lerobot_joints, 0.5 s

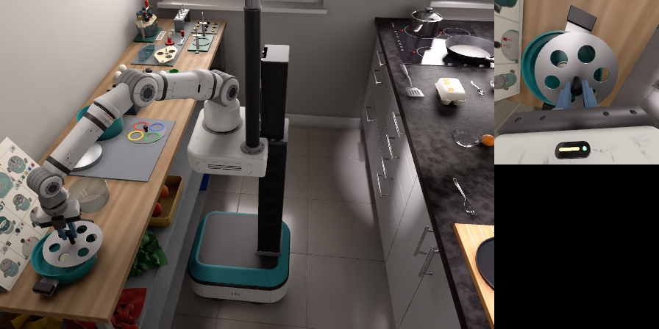R joints -58 60 56 -1 65 126, 444 600 125, 0 -1 -100, -93 -37 0, 19. Torso joints 598. Base. Camera -191 1341 1106, 9 -75 -66, -99 -11 -1
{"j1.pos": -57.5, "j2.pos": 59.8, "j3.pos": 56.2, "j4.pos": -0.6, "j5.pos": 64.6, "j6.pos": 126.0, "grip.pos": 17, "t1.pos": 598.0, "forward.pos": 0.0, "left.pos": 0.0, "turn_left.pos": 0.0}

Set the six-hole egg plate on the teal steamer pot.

{"j1.pos": -56.3, "j2.pos": 63.8, "j3.pos": 49.6, "j4.pos": -0.2, "j5.pos": 67.1, "j6.pos": 124.7, "grip.pos": 0, "t1.pos": 598.0, "forward.pos": 0.2, "left.pos": 0.0, "turn_left.pos": 0.0}
